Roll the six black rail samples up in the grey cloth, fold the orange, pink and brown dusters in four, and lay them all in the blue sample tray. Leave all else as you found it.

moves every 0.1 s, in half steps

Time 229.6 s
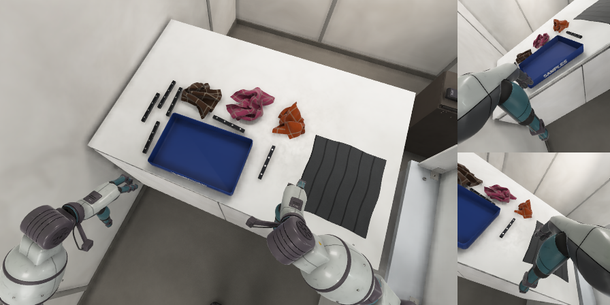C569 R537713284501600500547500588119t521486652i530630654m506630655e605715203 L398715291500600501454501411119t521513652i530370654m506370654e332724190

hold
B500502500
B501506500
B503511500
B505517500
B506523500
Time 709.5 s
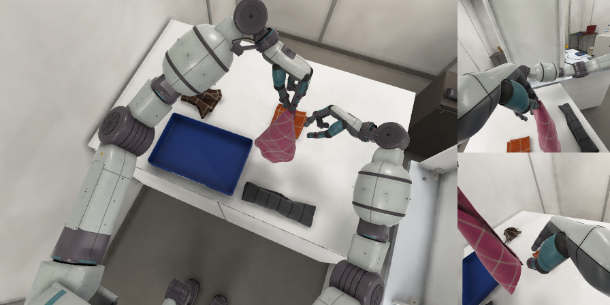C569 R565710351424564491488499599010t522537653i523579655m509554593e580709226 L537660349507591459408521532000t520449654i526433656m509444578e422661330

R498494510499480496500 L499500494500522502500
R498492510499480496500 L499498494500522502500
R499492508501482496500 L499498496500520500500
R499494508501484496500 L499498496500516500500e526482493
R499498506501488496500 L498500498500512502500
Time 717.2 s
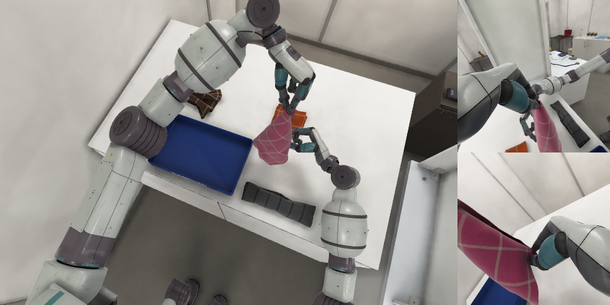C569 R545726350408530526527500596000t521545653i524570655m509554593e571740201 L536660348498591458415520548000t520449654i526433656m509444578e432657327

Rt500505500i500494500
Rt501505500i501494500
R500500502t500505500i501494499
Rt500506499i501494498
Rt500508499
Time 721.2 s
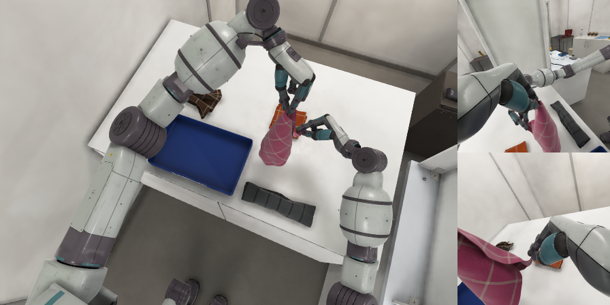C569 R559717353417553519521499598000t513557651i527560654m509556578e580724210 L537661347498591458415520548000t520449654i526432656m509444578e431657328

R525476495499496486500i498490496 L499518494502494498500t503484495i502517494
R529472495499496484500t511509498 L499520492502494498500i502517494
R531472498499496484500i502490496 L499518492502494500500t503485495
R531474496501496484500 L499518492502496500500i502516494
R532474494501496484500t511509498 L501520492500494500500
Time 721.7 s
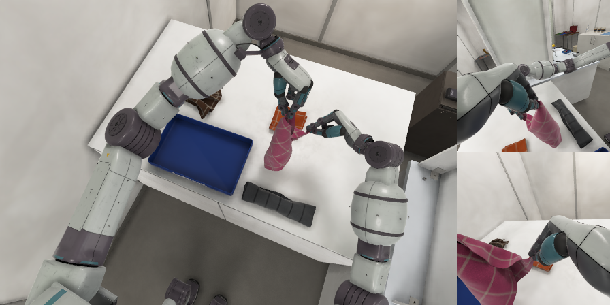C569 R566711352424562516518497598000t511556651i527559653m509556578e584717212 L536666345500592460413519544000t520449654i525432656m509444578e426662329

R530474493499496484500t511509498i501492497e520462504 L501520492500494498500i502516495
R529472495499496484500 L499518492502494498500
R527470495501496484500 L498518491t502486496
R527472495501498484500 L498520489502494500500i502515495
R527472495501498484500 L500520488502494500500
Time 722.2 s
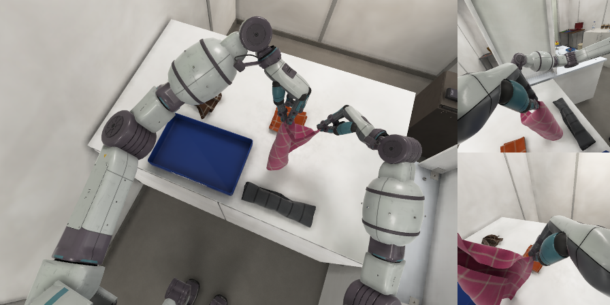C569 R575704350434573514514494599000t511556651i527558653m509556578e588709213 L537671343503592462410519540000t519450654i525433656m509444578e421667330

R527470495501498484500 L500520488502494500500t503485495
R525468495501500484500 L500520490502496498500e477508504
R525468495501500484500 L498520489502496498500e477510504
R525468495501500484500 L496520487502494500500
R525470495501500484500 L496520487502494500500
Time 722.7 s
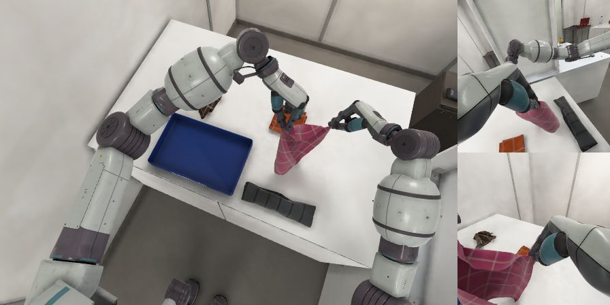C569 R582697349444582514513491599000t511556651i527558653m509556578e591701213 L536677340504593464408518536000t519450654i525433656m509444578e416670331

R525468495501500484500 L498520487502494500500
R523470494503500482500 L499518486
R523468494503500482500 L498520487502496498500
R523470494501500484500 L498520487502494498500
R523466494501500484500 L496520487502494498500
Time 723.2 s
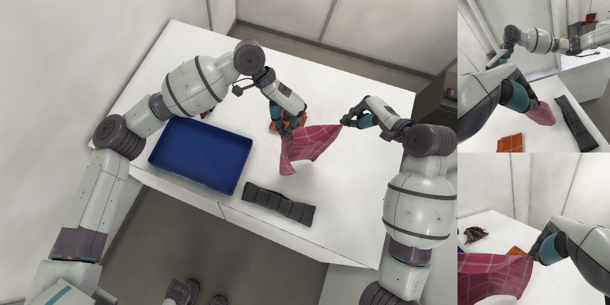C569 R589689347456589516511488599000t511556651i527558653m509556578e593695213 L536682337506594466407518532000t519450654i525433656m509444578e411674332

R523468494503500484500 L496518487502496500500
R519476495503500486500 L498516489502496500500
R515482497502500490500 L499512492
L501508496500498500500
hold
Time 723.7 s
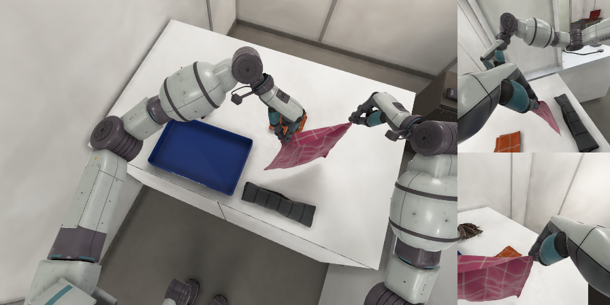C569 R593685346464592517510486598000t511556651i527558653m509556578e595691212 L536685335507594467406517530000t519450654i525433656m509444578e408676332

R500500500 L500500500
hold
hold
hold
hold
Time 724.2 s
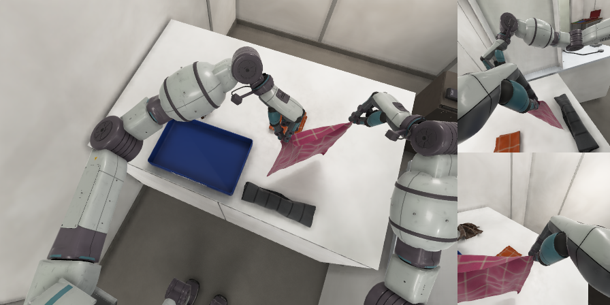C569 R593684346464592517510486598000t511556651i527558653m509556578e595691212 L536685335507594467406517530000t519450654i525433656m509444578e408676332

hold
hold
hold
hold
hold
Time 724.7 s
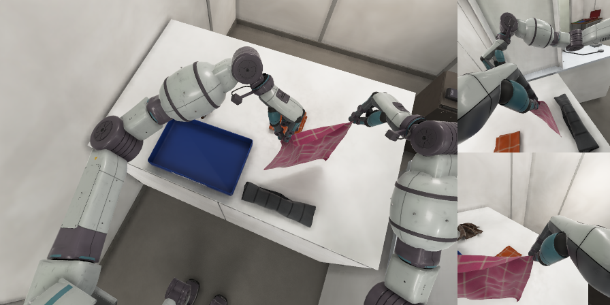C569 R593684346464592517510486598000t511556651i527558653m509556578e595691212 L536685335507594467406517530000t519450654i525433656m509444578e408676332

hold
hold
hold
hold
hold
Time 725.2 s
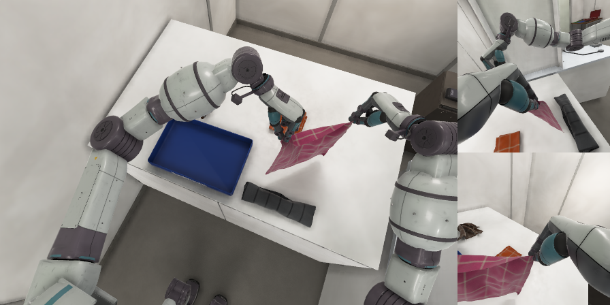C569 R593684346464592517510486598000t511556651i527558653m509556578e595691212 L536685335507594467406517530000t519450654i525433656m509444578e408676332

hold
hold
hold
hold
hold
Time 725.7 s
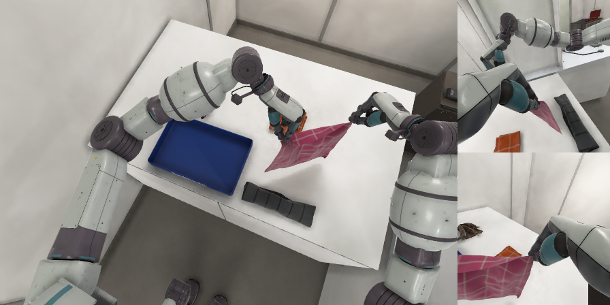C569 R593684346464592517510486598000t511556651i527558653m509556578e595691212 L536685335507594467406517530000t519450654i525433656m509444578e408676332

hold
hold
hold
hold
hold
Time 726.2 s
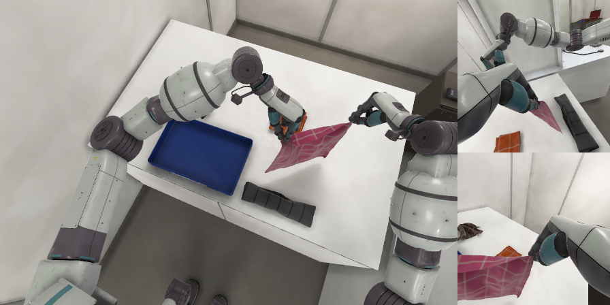C569 R593684346464592517510486598000t511556651i527558653m509556578e595691212 L536685335507594467406517530000t519450654i525433656m509444578e408676332

hold
hold
hold
hold
hold
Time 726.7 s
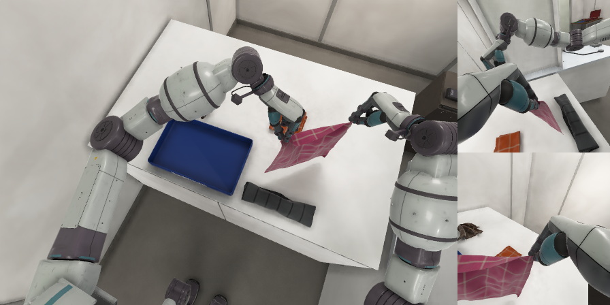C569 R593684346464592517510486598000t511556651i527558653m509556578e595691212 L536685335507594467406517530000t519450654i525433656m509444578e408676332

hold
hold
hold
hold
hold
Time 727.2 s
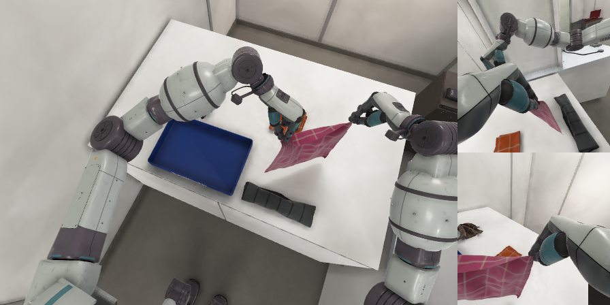C569 R593684346464592517510486598000t511556651i527558653m509556578e595691212 L536685335507594467406517530000t519450654i525433656m509444578e408676332

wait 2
R501500506 L501500506
R501502514 L502500513500502500500
R504502523 L502500523500504500500
R505502529498500498500 L503502529500504500500e514490499
R504500531 L502502531500504500500e516488499
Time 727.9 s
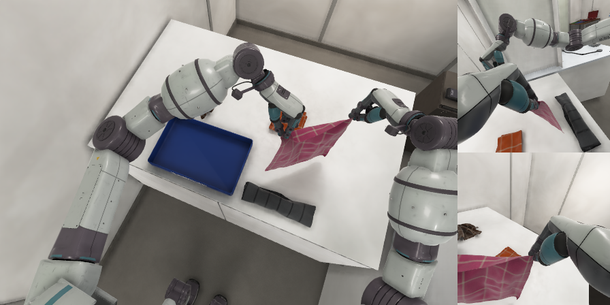C569 R594685350464592517510486598000t511556651i527558653m509556578e593690216 L536685339506594467407517532000t519450654i525433656m509444578e410675331

R504500531 L502500531500506500500
R507502530500500498500 L502502531
R506500532 L503500529502504500500
R506500532501502496500 L502500531502504500500
R504500533 L502500531502506500500
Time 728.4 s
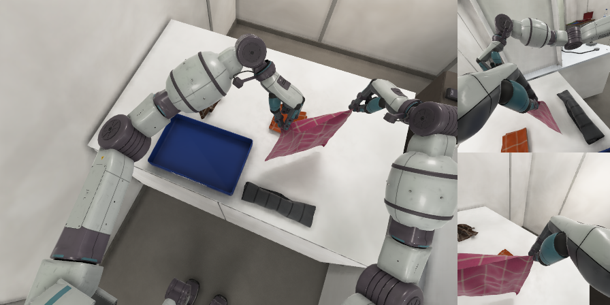C569 R595685358466592516510486599000t511556651i527558653m509556578e590686224 L537685347505594467408517536000t519450654i525433656m509444578e416673331

R504500531 L502502531500506500500
R507500530500500498500 L502502531
R505502525 L502500525500504500500
R503502519 L501500516
R500500510500500498500 L501500508
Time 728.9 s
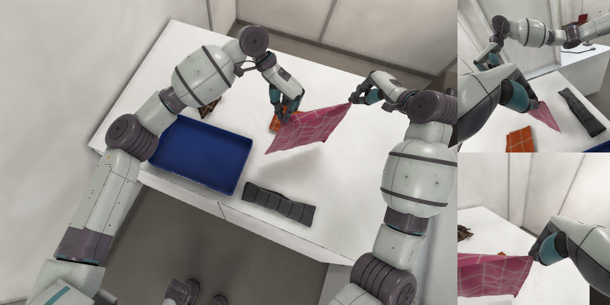C569 R597685365466593516510486599000t511556651i527558653m509556578e586683231 L537685353504594467410518540000t519450654i525433656m509444578e422671330

hold
hold
L500500500
hold
hold
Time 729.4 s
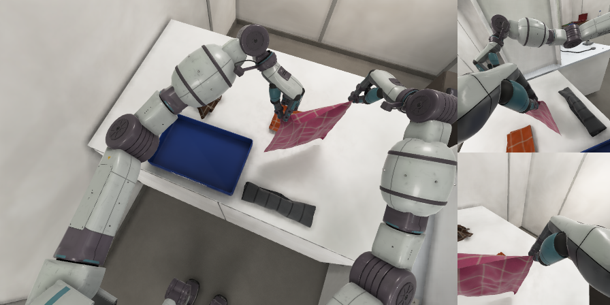C569 R596685366467593516510486599000t511556651i527558653m509556578e586683231 L537685354504594467410518540000t519450654i525433656m509444578e422671330

hold
hold
hold
hold
hold
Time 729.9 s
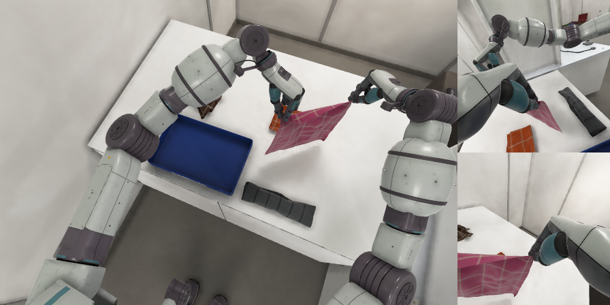C569 R596685366467593516510486599000t511556651i527558653m509556578e586683231 L537685354504594467410518540000t519450654i525433656m509444578e422671330

hold
hold
hold
hold
hold
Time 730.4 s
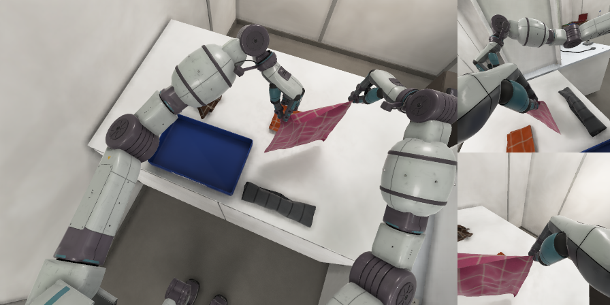C569 R597685366467593516510486599000t511556651i527558653m509556578e586683231 L537685354504594467410518540000t519450654i525433656m509444578e422671330

hold
hold
hold
hold
hold
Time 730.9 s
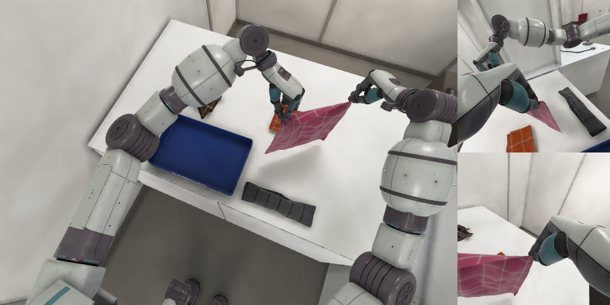C569 R597685366467593516510486599000t511556651i527558653m509556578e586683231 L537685354504594467410518540000t519450654i525433656m509444578e422671330

hold
hold
hold
hold
hold
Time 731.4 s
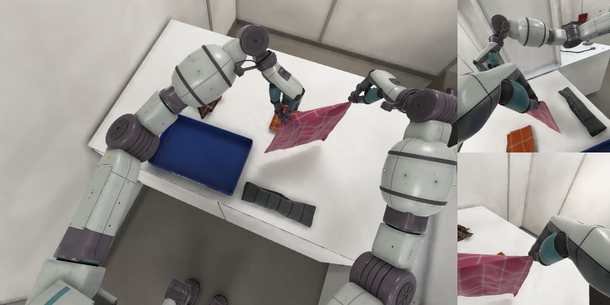C569 R597685366467593516510486599000t511556651i527558653m509556578e586683231 L537685354504594467410518540000t519450654i525433656m509444578e422671330

hold
hold
hold
hold
R504502503500500498500 L501502506
R505506507 L502506513
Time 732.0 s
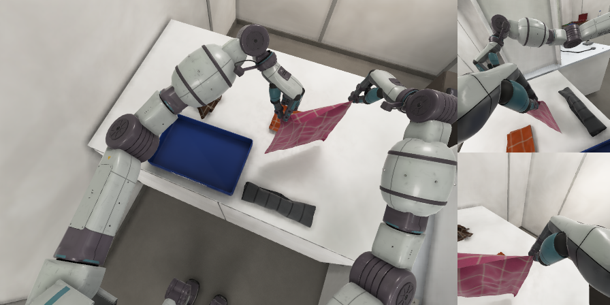C569 R597685366467593517510486599000t511556651i527558653m509556578e586683231 L537685354504594467410518540000t519450654i525433656m509444578e422671330

R508512514499502496500 L502510521
R509514516499502494500e497490508 L504514525
R509516516499500492500 L503516529
R510518512499500492500 L503518527
R509522506499502494500 L503522515
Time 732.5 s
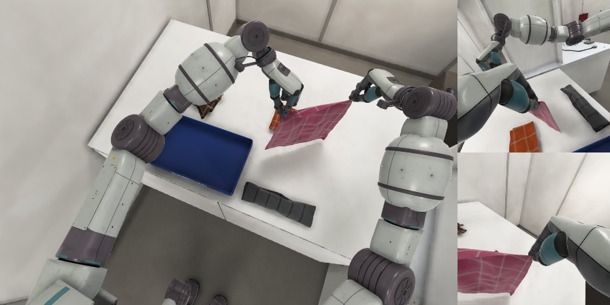C569 R599689369472595516510486599000t511556651i527558653m509556578e584681233 L538689360504594466410518539000t519450654i525433656m509444578e427670328

R509524498499502494500 L505526505e502504498
R506526487499502494500 L503526492
R504522480501500494500 L503522482
R505520472501500496500 L503520472
R504518466499500496500 L504520466
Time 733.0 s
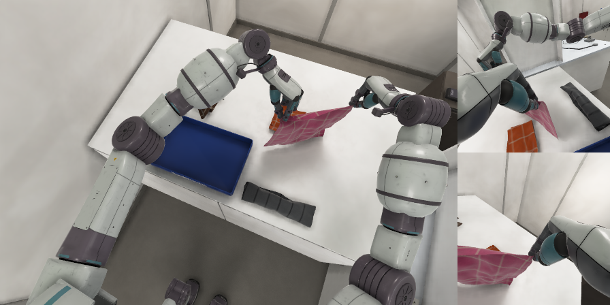C569 R601695366477596516510486598000t511556651i527558653m509556578e587686229 L539695358504594467410517540000t519450654i525433656m509444578e425674329

R505520460497500495500 L505520460
R506518456497500495500 L506520456
R506518454497500495500 L507518452
R507518452497500495500 L509518453
R507518452497500495500 L507518452e481516503
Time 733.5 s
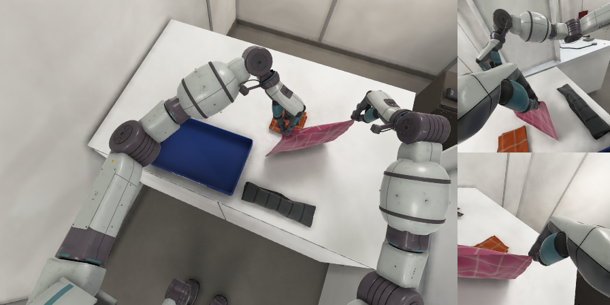C569 R603700355482597514510487599000t511556651i527558653m509556578e592691218 L541700347504594467410517540000t519450654i525433656m509444578e420680329

R506520454496500497500 L506520454
R506520458494500497500e518506459 L506520458500500502500
R505522462495500495500 L507522461
R504524466495500495500 L507524465
R506526469497500495500 L504528468
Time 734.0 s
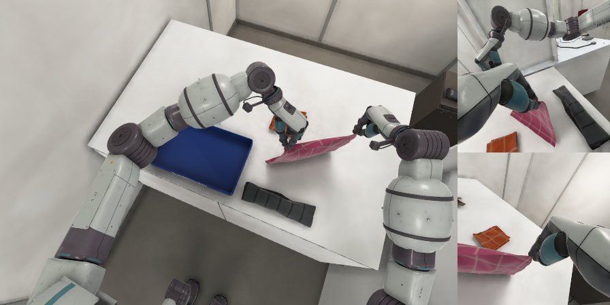C569 R604705344486598511510490599000t511556651i527558653m509556578e596693207 L542705336503595468410516540000t519450654i525433656m509444578e417684329

R503528470497500495500 L503530470500500502500
R505528471495500495500 L503528470499500504500
R503528470 L506526469
R503528470496500497500 L505528471
R503530470495502495500 L505530472498500502500e496512497
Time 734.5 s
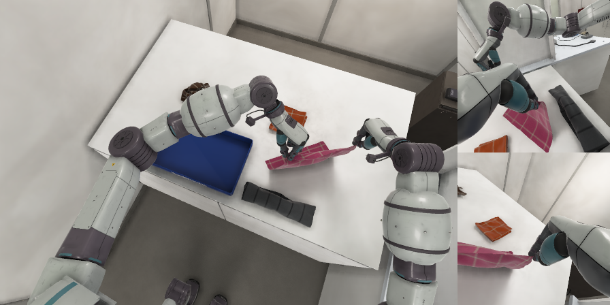C569 R605713336490599508510493599000t511556651i527558653m509556578e598696199 L543713328501595467409515540000t519450654i525433656m509444578e416689328

R503528474495500495500 L505528472
R502530476495500495500 L502528476499500504500
R504530478495500495500 L502532478499500504500
R503528482 L504530480497502504500
R503530484494500497500 L503530482
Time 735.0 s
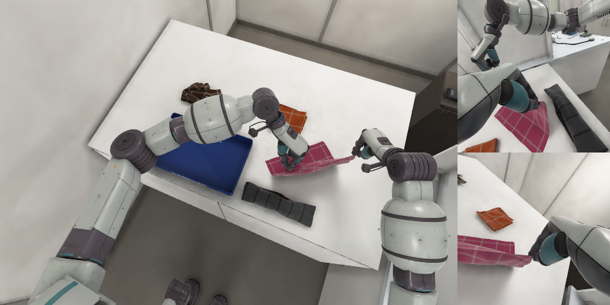C569 R606720330494600504510496599000t511556651i527558653m509556578e599698194 L544720322498594466409513540000t519450654i525433656m509444578e416692327

R503532484494500497500 L505530485499500504500
R501528486494500497500 L503528484499500504500
R501524486496500497500 L503524486499500504500
R502516490498500498500 L502518490
R501510494498500498500 L501510494
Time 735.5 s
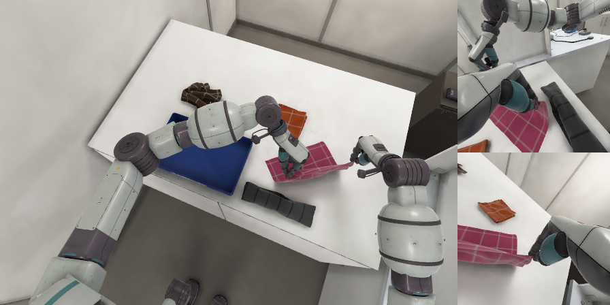C569 R607726327496600501510499599000t511556651i527558653m509556578e599700191 L545727319495594465409510540000t519450654i525433656m509444578e417695326

hold
hold
hold
hold
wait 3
R497500506500500502500 L496500501500504500500
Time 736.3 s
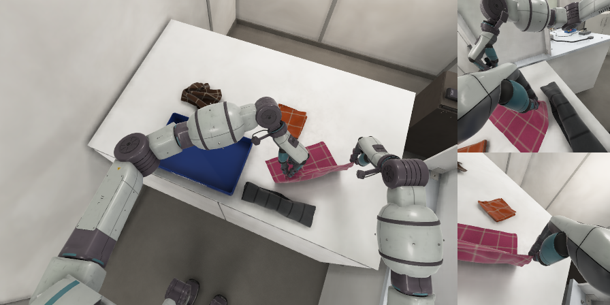C569 R606727327497600500510500599000t511556651i527558653m509556578e599700191 L545727318495594465409510540000t519450654i525433656m509444578e417696326

R492502513497498504500 L493502505498508500500
R486504522495496503500 L488504508498512498500
R483508527495496505500 L486508510498516498500
R482510531495498505500 L486508512499518496500e509502498
R482510531495498505500 L485510514496516497500e509500498
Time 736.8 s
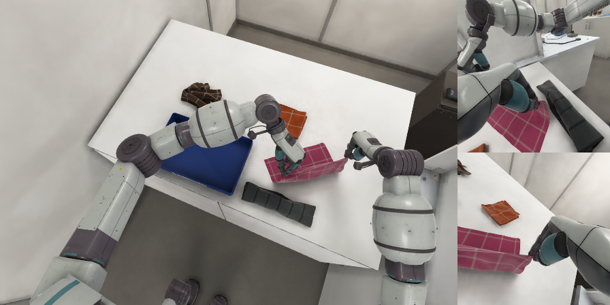C569 R603729333492600497508504600000t511556651i527557653m509556578e597700198 L542729321494593465415513551000t519450654i525433656m509444578e418697325

R484512530495496505500 L487512516496514497500e509502498
R485516528493496505500e489494537 L487516518496514497500e511504496
R487518528 L488518518498514498500
R490516531496500501500 L490518521498512498500
R489520528495498503500 L490520519498510498500
